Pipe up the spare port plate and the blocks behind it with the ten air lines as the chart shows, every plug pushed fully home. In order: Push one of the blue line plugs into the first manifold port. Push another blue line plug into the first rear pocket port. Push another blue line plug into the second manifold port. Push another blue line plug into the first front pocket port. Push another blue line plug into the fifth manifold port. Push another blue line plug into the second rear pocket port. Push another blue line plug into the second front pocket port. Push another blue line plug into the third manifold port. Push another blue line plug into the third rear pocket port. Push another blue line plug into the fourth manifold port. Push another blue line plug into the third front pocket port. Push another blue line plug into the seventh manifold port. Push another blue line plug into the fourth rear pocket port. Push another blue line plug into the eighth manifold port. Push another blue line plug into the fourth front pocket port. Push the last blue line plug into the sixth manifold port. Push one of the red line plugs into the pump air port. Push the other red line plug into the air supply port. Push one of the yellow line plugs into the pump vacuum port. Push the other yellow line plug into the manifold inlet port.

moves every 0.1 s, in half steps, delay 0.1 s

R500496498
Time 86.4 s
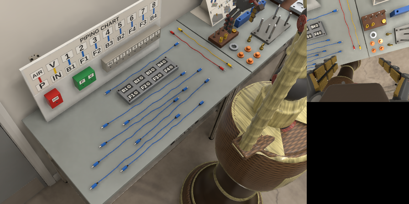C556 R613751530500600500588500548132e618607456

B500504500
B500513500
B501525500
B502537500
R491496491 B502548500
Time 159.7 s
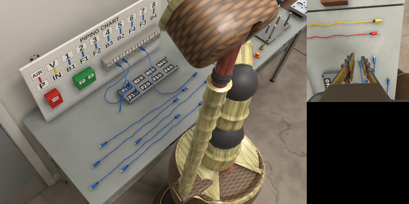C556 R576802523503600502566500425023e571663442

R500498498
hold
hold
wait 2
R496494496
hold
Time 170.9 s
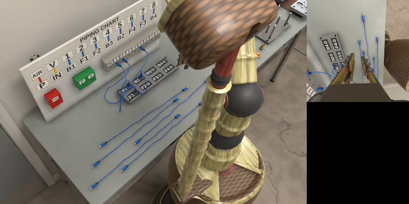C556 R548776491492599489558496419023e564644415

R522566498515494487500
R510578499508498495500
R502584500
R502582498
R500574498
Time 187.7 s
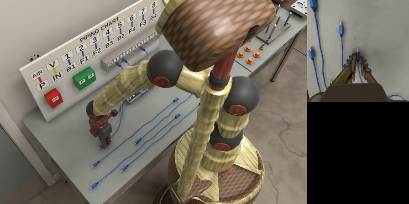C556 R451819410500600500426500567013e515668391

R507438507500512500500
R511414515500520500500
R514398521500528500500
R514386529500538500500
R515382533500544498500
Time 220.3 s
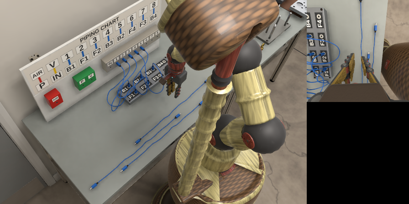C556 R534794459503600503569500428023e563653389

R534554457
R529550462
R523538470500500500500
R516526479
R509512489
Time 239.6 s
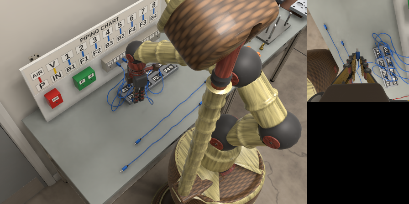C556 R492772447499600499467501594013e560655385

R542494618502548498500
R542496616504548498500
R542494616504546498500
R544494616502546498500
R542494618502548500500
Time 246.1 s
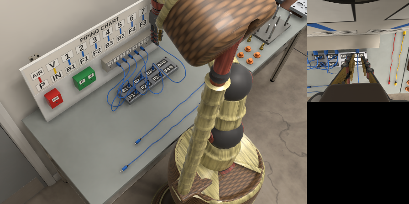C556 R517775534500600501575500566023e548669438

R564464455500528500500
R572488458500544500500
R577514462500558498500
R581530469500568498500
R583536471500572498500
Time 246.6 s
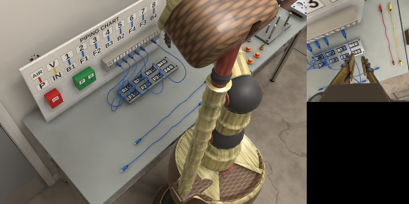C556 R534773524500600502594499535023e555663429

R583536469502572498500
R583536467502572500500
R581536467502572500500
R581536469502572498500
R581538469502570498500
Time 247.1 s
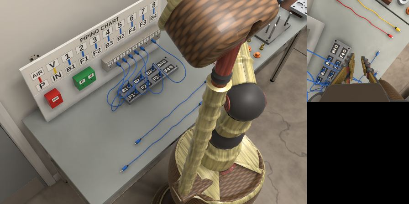C556 R555783516501600502595499469023e563662423

R579538472502562500500
R573544472502550500500
R566550473502536498500
R560556475502520498500
R554556478
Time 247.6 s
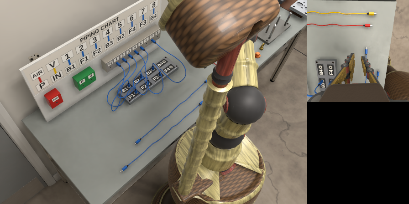C556 R575796508503600503571500429023e570664422

R546554480
R535542485500500498500
R523526488
R511512493
R504502494
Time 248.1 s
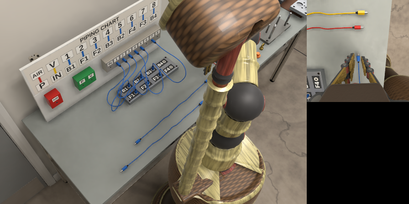C556 R585808505503600503569500428023e574669425

hold
hold
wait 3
R496496500
hold
hold
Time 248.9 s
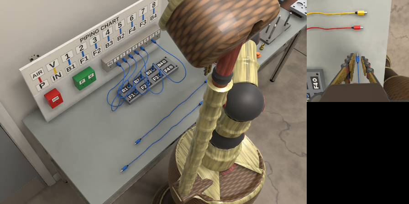C556 R585809505503600503569500428023e574669425

hold
R491506489
R483516483
R476528474500498500500
R474532474
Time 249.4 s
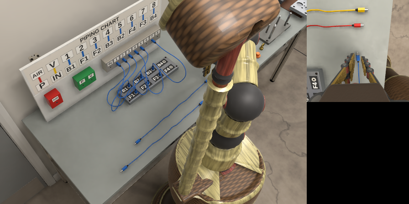C556 R583811503503600503570500428023e574669425

R482534480
R493528491
R498520498
R500514498
hold
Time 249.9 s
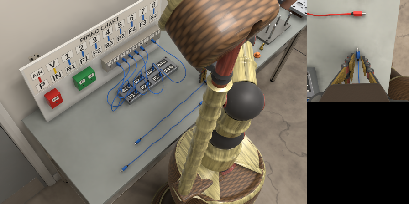C556 R579819500504600503570500429023e572673427

hold
R500502496500500500500
R500502496500500500478
hold
hold
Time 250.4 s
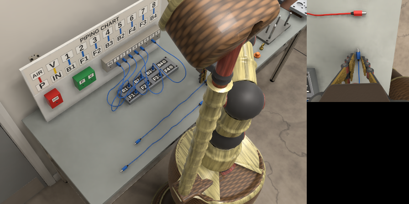C556 R579819500503600503570500429023e573673427

hold
hold
hold
hold
hold
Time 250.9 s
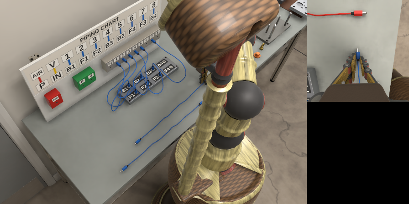C556 R579820500503600503570501429013e572673427

hold
hold
R501492494
R501484494498500500500
R496466500498502504500
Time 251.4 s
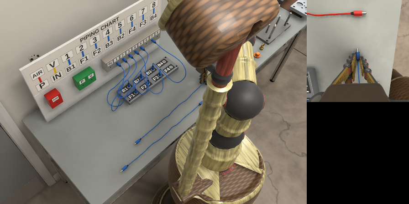C556 R579819500503600503570500429013e572673427

R492456503493508507500
R481450510485516515500
R473450516476524524500
R464452525469532534500
R457456529466536543500
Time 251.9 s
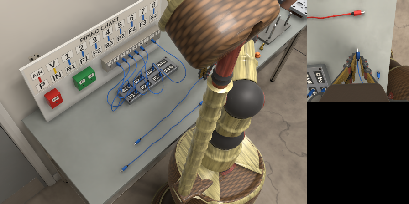C556 R575808503489599491560499420013e575670432

R455458530468538549500
R455458530470538552500
R455462528473536554500
R453468530479536556500
R451480532485536559500
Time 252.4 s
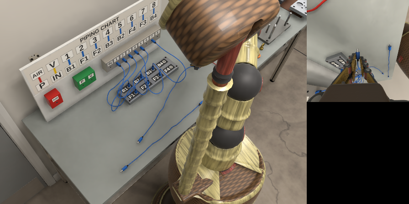C556 R564799511448582477534495406013e583678445

R451492534489536559500
R451502536493538560500
R451508536497538560500
R451512536503538558500
R453512536507538555500
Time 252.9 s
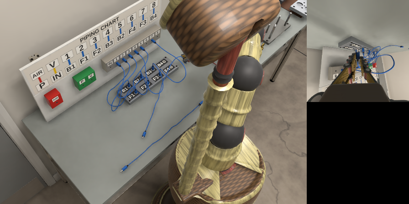C556 R550798522407537497502497400013e593698455

R451512530508534545500
R450514526507528535500
R446516520504518522500
R445516513503510512500
R451514510
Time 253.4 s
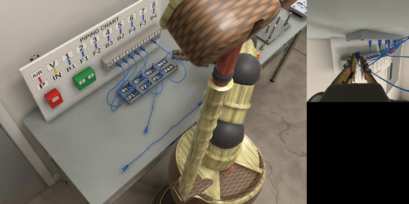C556 R537802530402505520480500402013e589711460

R457512504
R470506501
R480504500
R490500499
hold
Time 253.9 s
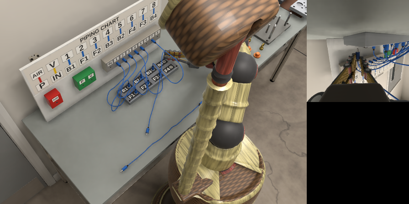C556 R529805532402505522478500402013e585713461

hold
hold
hold
R500502498502500500500
R500506496
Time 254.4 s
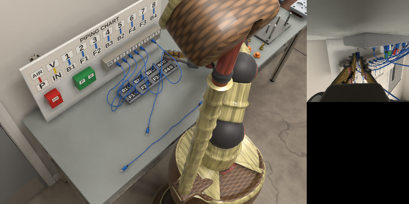C556 R529805532403505522478500402013e585713461

R500512496502500502500
R500514498
R500516498502500500500
R500514498
R498516496
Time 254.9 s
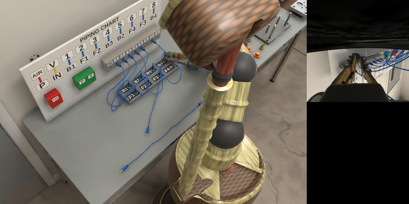C556 R529809532402503521479502402013e585718463

R498516496
R498516498498500496500
R498518498
Re496516482
Re494514479
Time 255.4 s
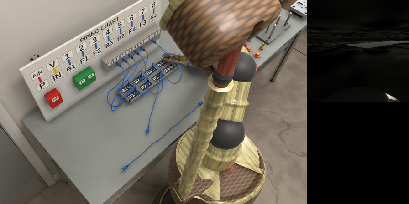C556 R529811532402503521479502402013e586720463

R498504496
R498496496500502498500
hold
hold
R498496496500500498510
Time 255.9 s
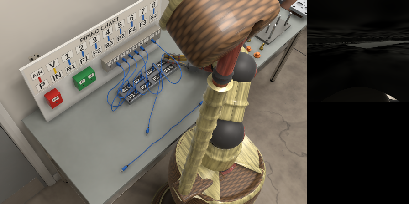C556 R529811532402503522478502402013e585721461

hold
hold
hold
hold
hold
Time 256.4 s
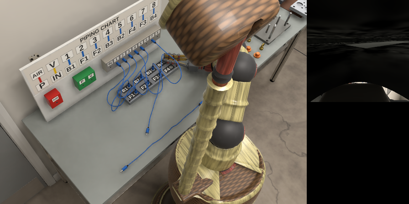C556 R529812532402504522478502402019e585720461

R502496498
R508494497
R519490494e510504495
R537478489e519496490
R555464485502498498500
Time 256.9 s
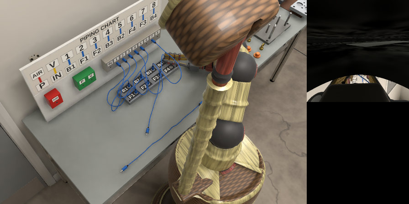C556 R531811531402504522478502402023e586720460

R568440484511490493500
R568424482521480486500
R557404485536464479500
R541392485549452472500
R529390486557442471500
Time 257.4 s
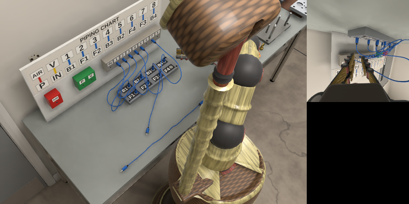C556 R548792527401513506497523403023e594704455

R518396477560436473500
R503418462562434479500
R489442443562432483500
R471470419561430487500
R460488406561428491500
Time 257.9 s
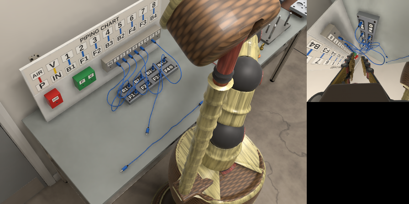C556 R549772518415542468553563443023e585688450

R452500398558426497500
R452500398556424499500
R452502398556420501500
R454502400554418505500
R454502400550418506500
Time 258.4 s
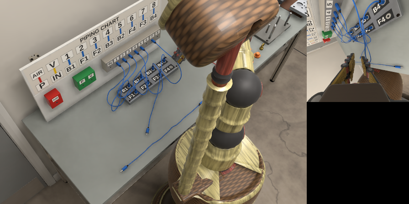C556 R538772494442565450568572516023e572677436

R454502402547418508500
R454502404545416510500
R454502406543416512500
R456500408541416511500
R457500410537416511500
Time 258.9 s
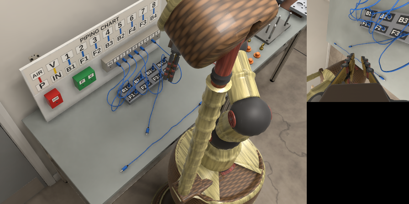C556 R525774469475584453524553582023e562667410

R457500412535414511500
R457502412533414513500
R457502412531412513500
R459502410529412512500
R457500412529412510500
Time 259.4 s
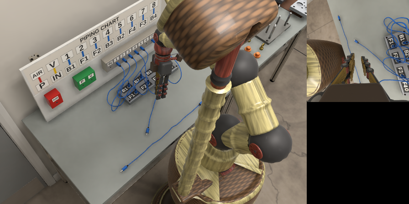C556 R512776443498597476442519580023e567662380

R459502416527416510500
R464514427521426508500
R471530441517440507500
R481552460510462505500
R492570477504480502500
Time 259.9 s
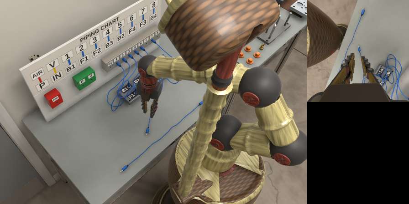C556 R502781424501600499404501528023e576664372

R497582490500492502500
R499586494
R502580496
R504570496
R502550498
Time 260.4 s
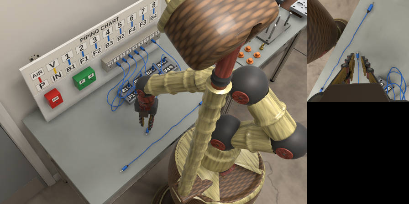C556 R500801422501600500402501521023e569668376

R502530498
R502512500
hold
hold
hold
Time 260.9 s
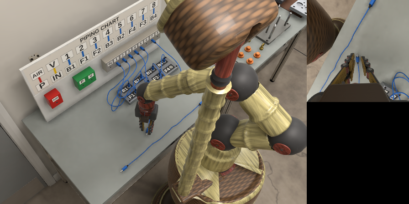C556 R500809422500600500402500522023e564669380

hold
hold
R504498500
hold
R504498500
hold
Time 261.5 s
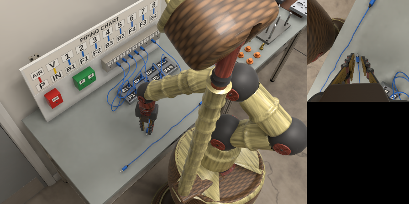C556 R501809422500600500403500522023e564669380

hold
R505506510
R510514523
R511526533
R511532535
R510532523
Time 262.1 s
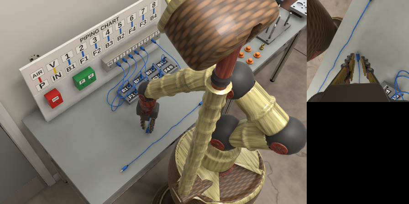C556 R502813427500600499403500522023e559670384

R505528508
R504522500
R504514498
R502504500502500502500
hold
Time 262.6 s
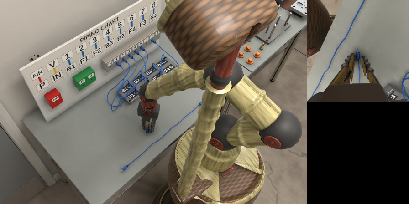C556 R503820429500600500403500522023e555670387

hold
R502502500500500500477
hold
hold
hold
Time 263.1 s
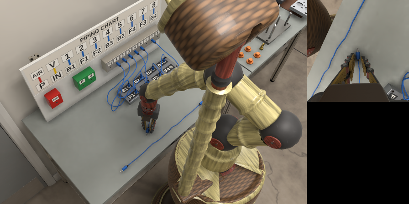C556 R503819429500600500403500522023e555671387

hold
R504502498
hold
hold
hold
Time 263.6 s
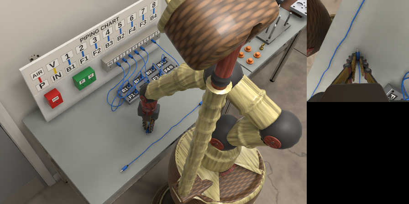C556 R503820430500600500403500522013e555671388

hold
R504494496
R506484495
R507462493
R509440491
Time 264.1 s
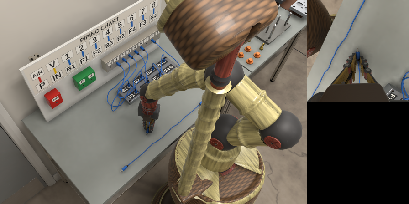C556 R503818429500600500403500522013e558669386

R509416491
R511400491
R509386493
R508380495498502498500
R509386511498510498500
